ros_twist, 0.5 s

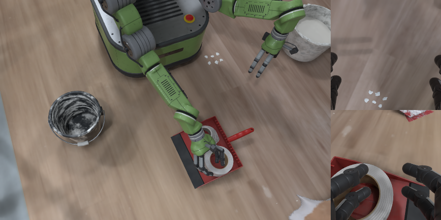R 728 -25 86, 76 21 -62, 27 -96 0, 45, tips 18 -31 147, 18 30 146, -18 30 146, -18 -30 146. L 434 345 203, 13 -5 -99, 41 -91 10, 126, tips 18 74 147, 18 -74 147, -18 -74 147, -18 74 147. Camera 818 -349 1101, -35 22 -91, 41 91 7

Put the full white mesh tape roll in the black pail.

right_twist: {linear: {x: 0.008, y: 0.003, z: -0.050}, angular: {x: 0.00, y: 0.00, z: 0.00}}
right_gripper: {position: 0.046}
right_thumb: {thumb_x: 0.000, thumb_y: 0.000, thumb_z: 0.000}
right_index: {index_x: 0.000, index_y: 0.000, index_z: 0.000}
right_middle: {middle_x: 0.000, middle_y: 0.000, middle_z: 0.000}
right_ring: {ring_x: 0.000, ring_y: 0.000, ring_z: 0.000}
left_twist: {linear: {x: 0.000, y: 0.000, z: 0.000}, angular: {x: 0.00, y: 0.00, z: 0.00}}
left_gripper: {position: 0.126}
left_thumb: {thumb_x: 0.000, thumb_y: 0.000, thumb_z: 0.000}
left_index: {index_x: 0.000, index_y: 0.000, index_z: 0.000}
left_middle: {middle_x: 0.000, middle_y: 0.000, middle_z: 0.000}
left_ring: {ring_x: 0.000, ring_y: 0.000, ring_z: 0.000}
